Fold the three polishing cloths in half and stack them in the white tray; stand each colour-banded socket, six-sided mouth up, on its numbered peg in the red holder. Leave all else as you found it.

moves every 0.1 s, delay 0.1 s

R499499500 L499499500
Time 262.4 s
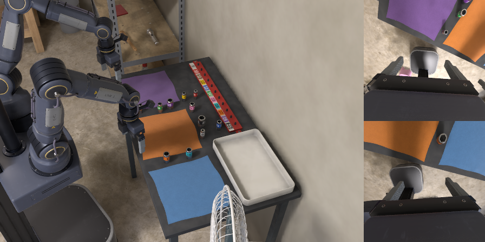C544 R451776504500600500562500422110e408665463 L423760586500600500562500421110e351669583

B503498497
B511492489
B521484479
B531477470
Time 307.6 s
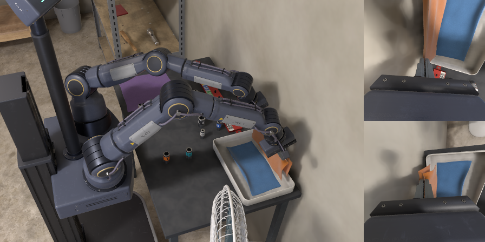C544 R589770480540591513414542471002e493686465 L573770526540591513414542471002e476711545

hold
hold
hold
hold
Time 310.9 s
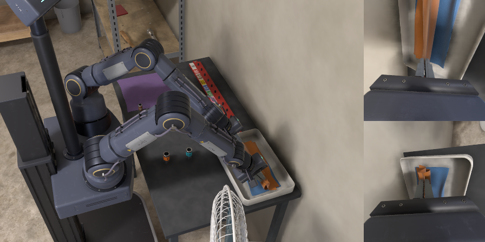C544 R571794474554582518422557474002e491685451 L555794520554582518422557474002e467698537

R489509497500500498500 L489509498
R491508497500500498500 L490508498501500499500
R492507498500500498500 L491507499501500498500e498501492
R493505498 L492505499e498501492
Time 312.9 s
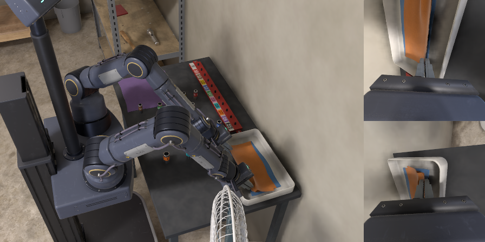C544 R561801471558579520425561475007e490687440 L547801517558579520425561475006e463697526

hold
hold
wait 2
L499498500
R497497500 L498497500
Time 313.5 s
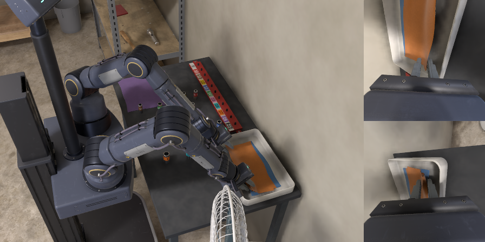C544 R561801471558579520425561475016e490687440 L547801517558579519425561475016e463697526

R496495500 L496495500
R494492499 L494492499
R493490499 L493489498
R491487498 L490487497
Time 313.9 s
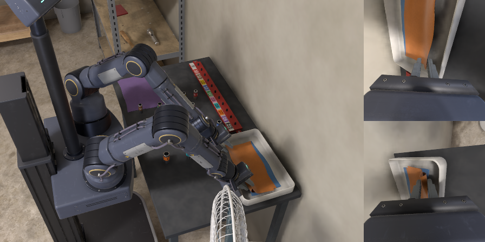C544 R560799470558579520425561475016e489686440 L546799517558579519425561475016e461696527

R489484498500500500506 L489485497500500500506
R488483499 L488482498
R488482499499500502514 L487482500499500502514
R487483500498500505500 L486482502498500505500
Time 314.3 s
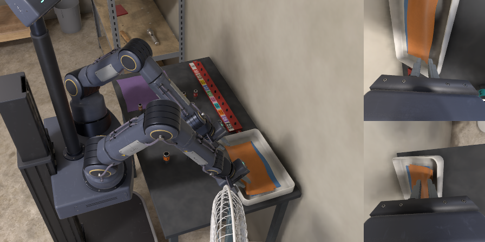C544 R556793469558579520425561475016e483681440 L541793516558579519425561475022e457690527

R487482504497500507522 L486482503498500507508
R487482505497500507500 L486483504498500507500
R488482505498500507507 L486483504497500508507
R488482504498500508500 L486483504497500508500
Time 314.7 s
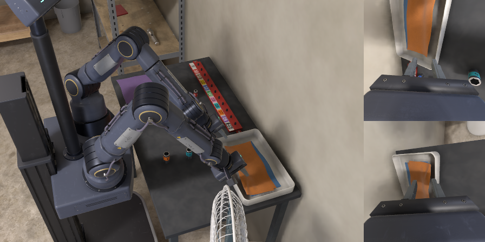C544 R551786470551585517420553472038e475673449 L536786517551584517420554473038e455684537

R488483505497500507505 L487484504498500507505
R490486504497500506500 L489487503498500506500
R493491502498501504500 L492491502498500504500
R497496501
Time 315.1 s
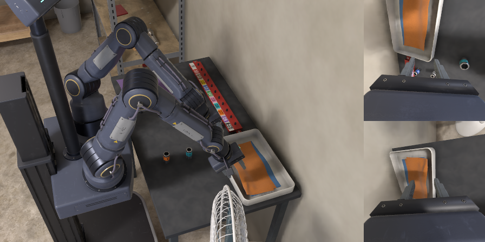C544 R546779472541590514415544471050e469668456 L530779518541590514415544471050e453681546

L498499501
hold
hold
R496499504 L497499504
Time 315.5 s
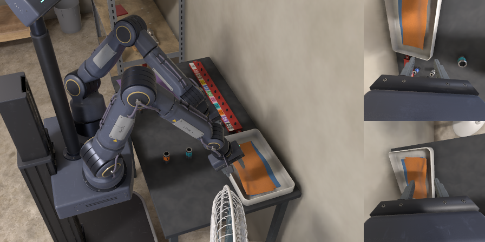C544 R546778472540591513414542471050e468668457 L530778518540591513414542471050e453680547

R494499508500500501500 L494499508500500501500
R491499513500499502500 L491499513
R488499517499500502500 L489500517499500502500
R485499521499500502500 L485500521499500503500
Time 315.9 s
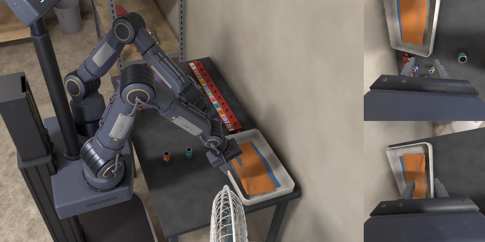C544 R543778476538591513413541471050e467668459 L527778522539591513413541471050e452679549

R482499526499500503500 L482499526499500503500
R480500529499500503500 L480499529499500503500
R478500532499500504500 L478500531499500504500
R477499534498500504500 L477500532498500504500
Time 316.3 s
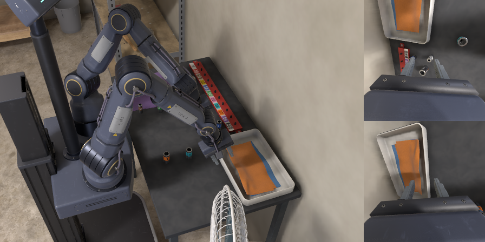C544 R535778487534593512412536470050e463666467 L520778534534593511412536470050e448675558

R478499534498500504500 L477499533498500504500
R477499534499500504500 L477499534499500504500
R477500534499500504500 L477500534499500504500
R476500534499500504500e490501519 L477500534499499504500
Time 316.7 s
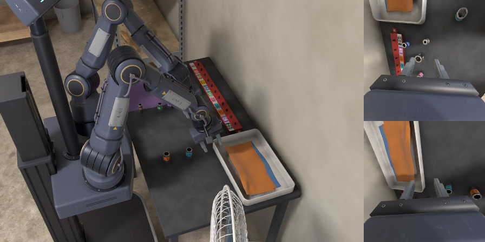C544 R525778502528595509410530470050e458666477 L510778548529595509410530470050e441672569

R477499533499500504500 L478500533499499504500
R477499534499499504500 L477500533499500504500
R477500534499500504500 L476499533499500504500
R477500534499500504500 L477499533499500504500
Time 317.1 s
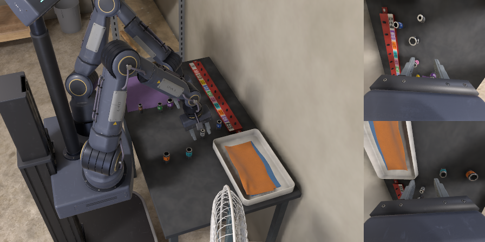C544 R516778517523597507408524469050e453666486 L500779563523597507408524469050e433670579

R477499534499500504500 L477500533499500504500
R478499533499500504500 L478500532499500504500
R477500533499500504500 L477499533499500505500
R477500532499500504500 L477499533499500505500
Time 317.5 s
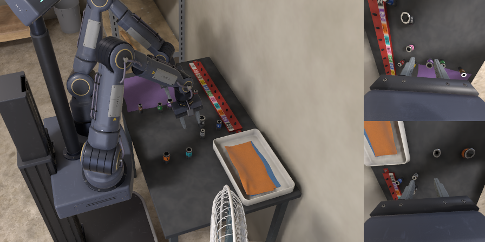C544 R506778532517598505407517469050e448668495 L490779578517598505407518468050e424669586

R477500532499499504500 L477500533499500504500
R477499534499499504500 L477500533499500504500
R477499534499500504500 L477500533499500504500
R477500533499500504500 L478499533499500504500
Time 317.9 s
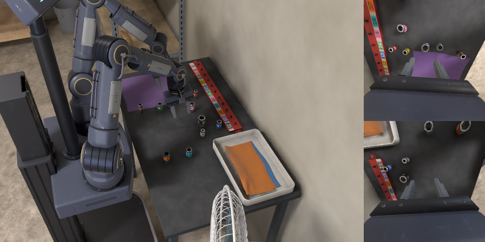C544 R496778547511599503406511468050e444672503 L480779593511599503406511468050e416669591

R477500533499500504500 L477499533499500504500
R477500533499500504500 L477499532499500504500
R477500532500500504500 L478499532499500504500
R478499532500500504500 L478500532499500504500
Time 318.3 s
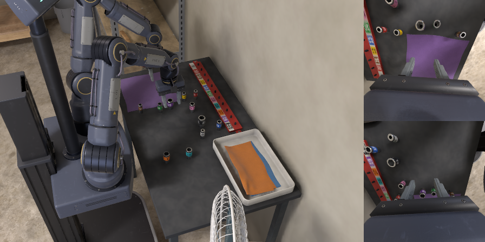C544 R486779562505600501405505468050e441676511 L470779607505600501405505468050e410669593

R478499533499500504500 L477500533499500504500
R477500533499500503500 L477499533500499503500
R477500532 L477499532
R477499532 L478499532
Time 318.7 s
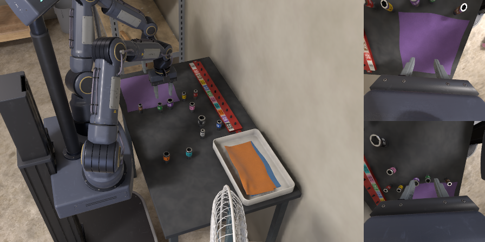C544 R476779577500600499405500468050e439682518 L461779622500600500405500468050e407670596

R478500531 L479500531
R480504529 L480504529
R482509526 L482509525
R486516519 L486516519
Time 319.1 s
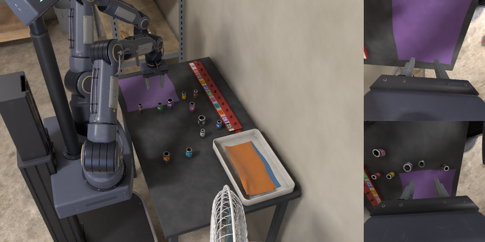C544 R467780591500600499405500468050e435689525 L452781636500600500405500468050e405671598

R491522512 L490522513
R495525506 L495524506
R498525502 L498525501
R499524500 L499523499
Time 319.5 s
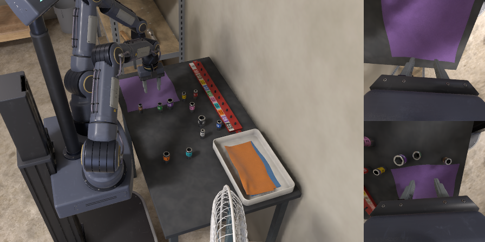C544 R464790596500600499405500468050e434697531 L448791641500600500405500468050e408674603

R499522499 L499521499
R499520498 L499519499
R500517499 L499518499
R500515499 L500515498
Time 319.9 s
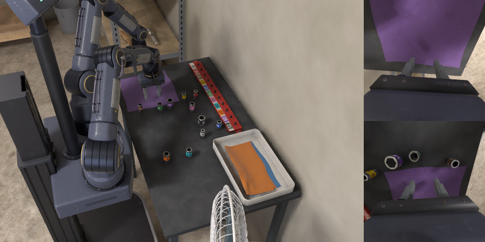C544 R464800596500600499405500468050e435701534 L448800641500600500405500468050e413679608

R500514499 L500513498
R500512498 L499511499
R499510498 L499509499
R499507499 L499507499
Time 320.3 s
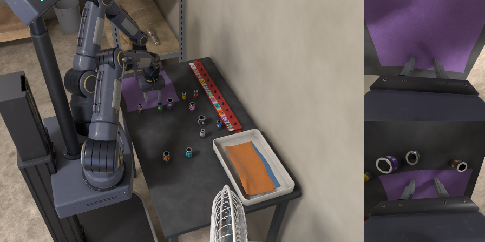C544 R464806596500600500405500468050e435705536 L448806641500600500405500468050e416682611

R499505499 L499505499
R500502499 L500503499
R500501499
R500501499500500500490 L500503499500500500490
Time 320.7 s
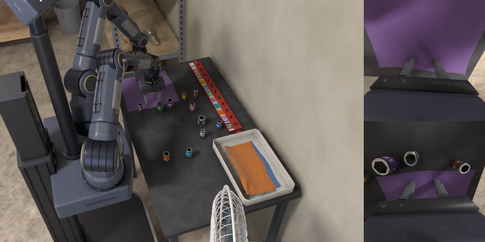C544 R464808596500600500405500468050e435706536 L448807641500600500405500468050e417683612

R500501499500500500490 L500503499500500500490
R500501499500500500490 L499503499499500500490
hold
R499501499500500500494
R499501499500500500503
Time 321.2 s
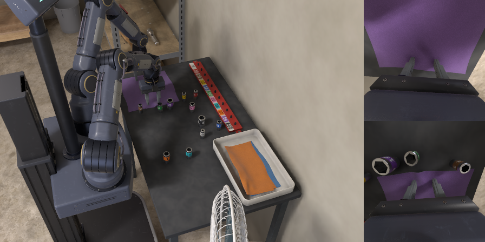C544 R464808596500600500405500468041e436706537 L448807641500600500405500468050e416683612

hold
L499503499500500500503
R499501499500500500493 L499503499500500500496
hold
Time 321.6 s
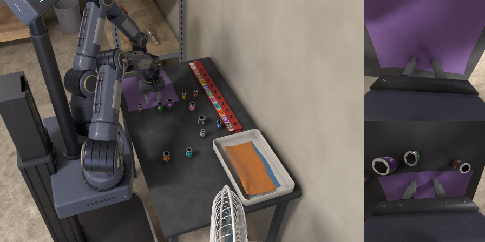C544 R464808596500600500405500468044e436706537 L448807641500600500405500468044e416683612

hold
L499503499500500500492
hold
hold
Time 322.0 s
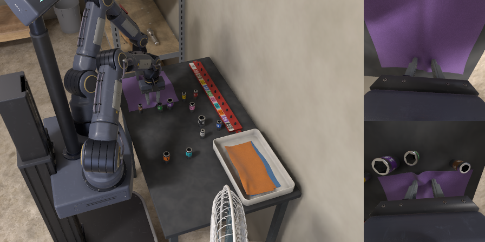C544 R464808596500600500405500468036e436706537 L448807641500600500405500468037e417683612

R500501499500500500494 L499503498500500500494
hold
hold
R499501499500500500493 L500503498499500500492
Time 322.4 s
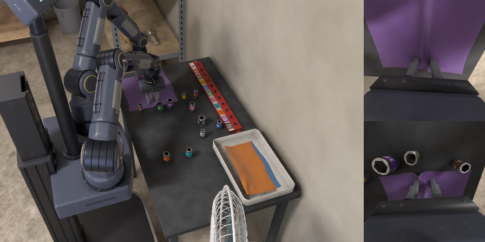C544 R464808596500600499405500468031e436706537 L448807641500600500405500468031e417683612

hold
hold
R499501498500500500494 L499503498500500500494
hold
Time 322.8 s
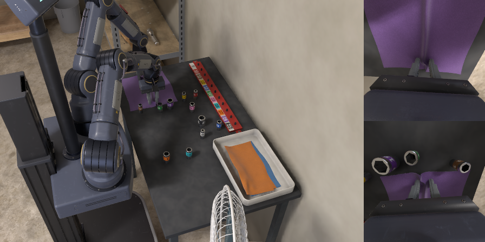C544 R464808596500600499405500468019e436706537 L448807641500600500405500468019e417683612

hold
R499501498500500500494 L499503498499500500493
hold
hold
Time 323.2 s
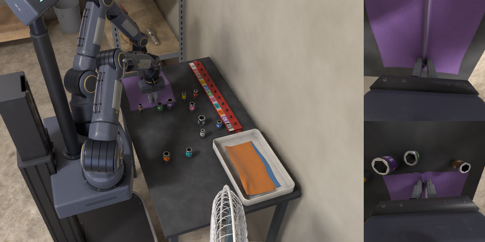C544 R464808596500600500405500468013e435706537 L448807641500600500405500468013e417683612

R500501498500500500494 L499503499500500500493
R500501498500500500494 L499503499500500500493
hold
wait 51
R499498498 L499500499
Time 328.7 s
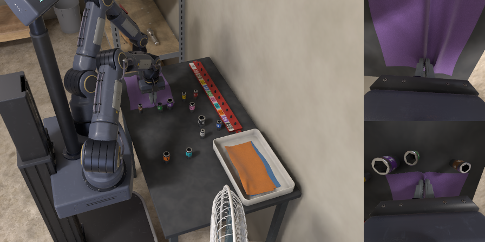C544 R464808596500600500405500468005e436706536 L448807641500600500405500467004e417683612

R499495498 L499497499
R500492498500500500495 L500493499
R500489498 L500489499500501500495
R500487499 L499487499
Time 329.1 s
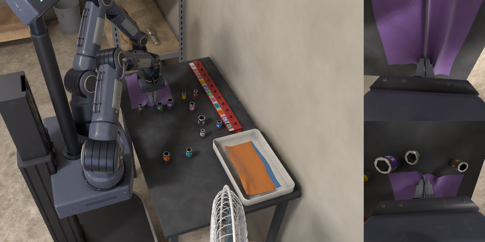C544 R464806596500600500405500468004e435705536 L448806641500600499405500468003e416682612

R499485499 L499486499
R499483499 L499483499
R499481499 L500480499
R500479499 L500478500
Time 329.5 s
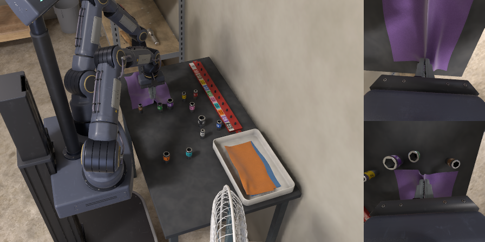C544 R464799596500600500405500468002e435702534 L448799641500600499405500468002e413679609

R500478499 L500478500
R499475500 L499475500
R499473499 L499473499
R499470499 L499471499
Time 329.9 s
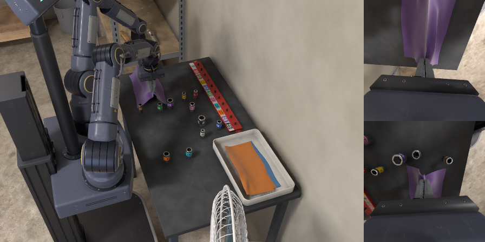C544 R464789596500600500405500468002e434697531 L448789642500600500405500468002e409675604

R500469499 L499469500
R500466499 L500466500
R501465498 L501464498
R505466492 L505466492
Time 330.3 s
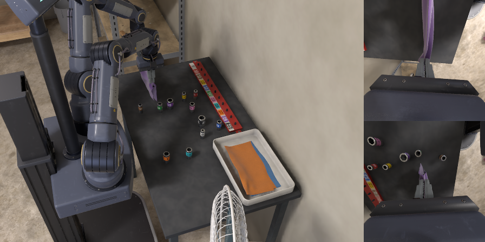C544 R464775596500600500405500468002e434692528 L448775642500600500405500468002e403671598

R512470485 L512469486
R519481477 L518481478
R524491472 L524491473
R526497469 L526497470
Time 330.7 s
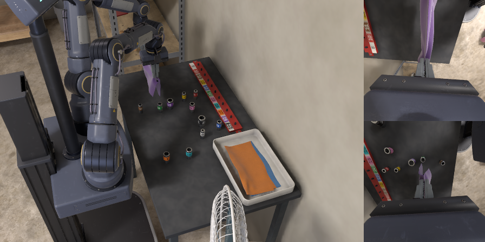C544 R470764589500600500405500468002e436686522 L455764635500600500405500468002e400668593

R527499468499500499500 L526499469
R526499469500500498500 L525500470501500499500
R526500469500500497500 L526500470501500497500
R526500468500500497500 L526499469501500497500
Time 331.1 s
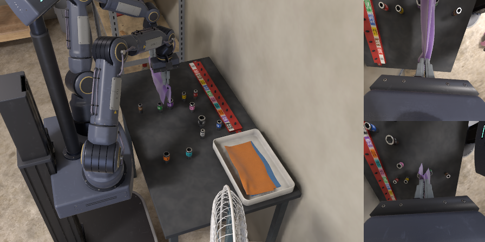C544 R482764576501600500405501468002e440679515 L467764622501600500405501468002e403668593

R526499469501500497500 L526499469501500497500
R526499468501500496500 L527500469501500496500
R526500469501500496500e505492487 L526500470501500496500
R526500469501500497500e506493488 L525500470501500497500
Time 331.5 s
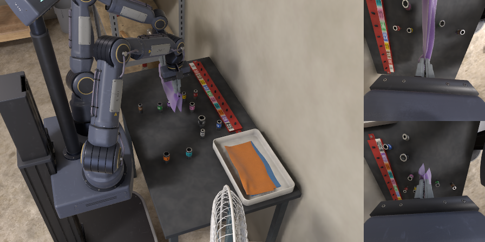C544 R494764563506600502405506468002e443674507 L479764608506600501405506468002e407668593

R526499469500500497500 L526500470501500497500
R526499469500500496500 L526499470502500496500
R527500468501500496500 L527499469502500496500
R526500468501500496500 L527499469501500496500
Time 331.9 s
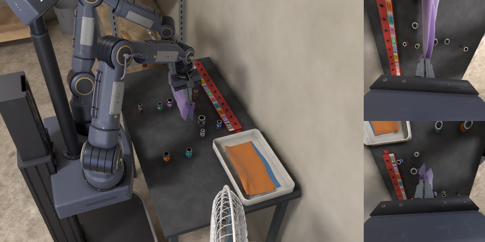C544 R506764550511599503406511468002e446671502 L490764595510599503406511468002e414669592

R527499468501500496500 L527500469501500496500
R527499468501500497500 L526500469501500497500
R526499469501500497500 L526499470501500497500
R526500469501500496500 L526499471501500496500
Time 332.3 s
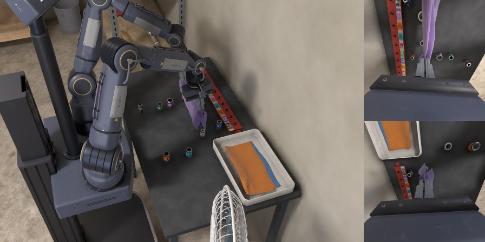C544 R518764536515599505407516468002e451669495 L502764582515599505406515468002e423670590

R526500469501500496500 L526500470502500496500
R526500469501501496500 L526500470502500496500
R526499469501501497500 L526500471501500496500
R526499469501500497500 L527500470501500496500
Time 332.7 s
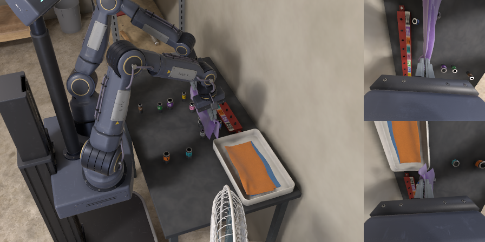C544 R529764523520598507407521469002e456668489 L514764569520598507407521469002e433672585

R526499470500500496500 L526500471502500497500
R527499469500500496500 L526500471501500497500
R526499470501500496500 L526499471501500496500
R526500470501500496500 L526499471501500496500
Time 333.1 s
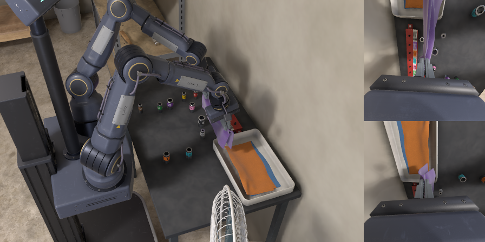C544 R542764510525597508409526469002e462668483 L526765555524597508408526469002e443676578

R526500469501500496500 L526500472502500496500
R526500471501500496500 L527500473502500496500
R526500472501500497500 L528501474501500497500
R527500474501500497500 L528501476501500497500
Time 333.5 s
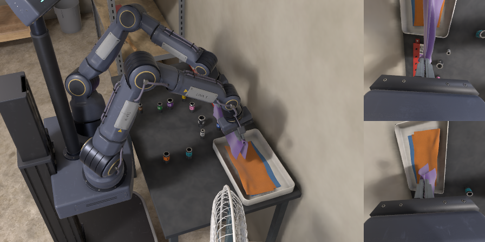C544 R553765497530595510410531469002e468670476 L538765542529595510410531470002e453680569

R527501478501500497500 L527502480501500496500
R527502482500500496500 L527502483501500496500
R526502485500500496500 L527503487501500497500
R525502487501500497500 L525503490501500497500
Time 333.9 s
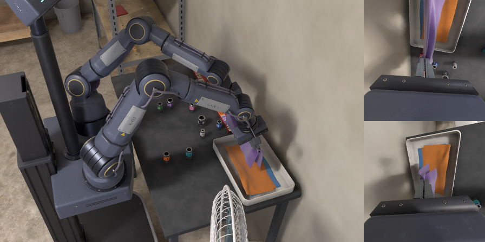C544 R566766488534594511412535469002e476673472 L550766533533594511411535470002e461687560

R523503489501501497500 L524503491501500497500
R522503491 L523503493501500497500
R521503493500500498500 L522503496501500498500
R519502495500500498500 L520503497501500498500
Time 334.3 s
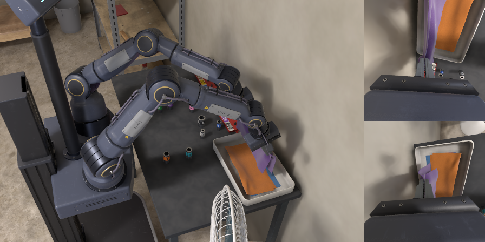C544 R576767483536592512412538471002e483678471 L561767529536592512412538470002e468696554

R517502495500500498500 L517503497501500498500
R515501496501500498500 L515502498501500498500
R513501497501500498500 L513501499501500498500
R511501497500500498500 L511501499
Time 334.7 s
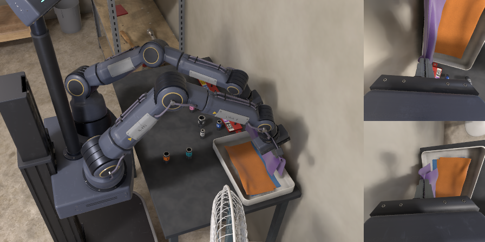C544 R584769481538592513413540471002e489683470 L569769527538592512413540471002e473704549

R509501498 L510501500
R507500498 L507501500501500499500
R505500498500500499500 L504500500
L501500501500499499500
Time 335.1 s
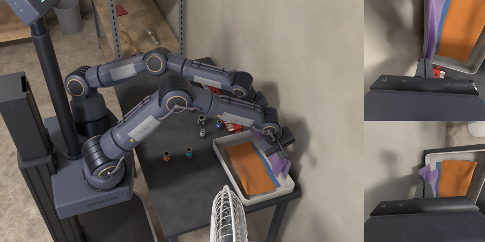C544 R588770480539591513414541471002e492686470 L573770526539591513414541471002e476711545

hold
hold
L498499502
hold
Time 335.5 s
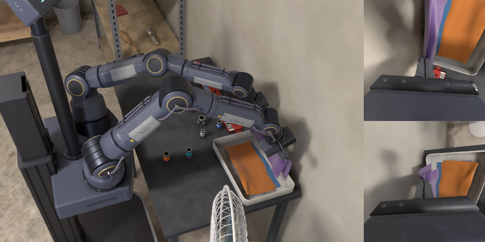C544 R589770480540591513414542471002e492686470 L573770526540591513414542471002e476712545

hold
hold
hold
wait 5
R500501500 L499501502
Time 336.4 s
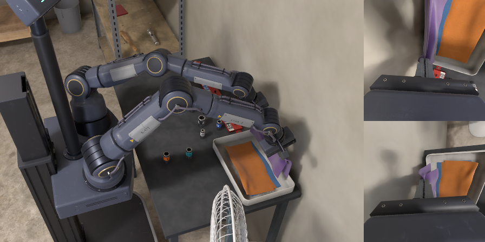C544 R589770480540591513414542471002e492686470 L573770526540591513414542471002e476712545

R500503500500500499500 L499504502501500499500
R500507500500500498500 L500508502
R501510500500501498500 L500510501501500498500
R501512500500500498500 L500513502501500497500
